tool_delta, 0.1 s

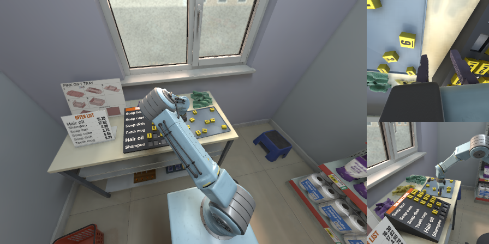R -14 649 596, -1 100 7, -80 3 -60, 41. Camera 732, 0 73 69, 100 0 0

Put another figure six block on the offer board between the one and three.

R511467505499503518500
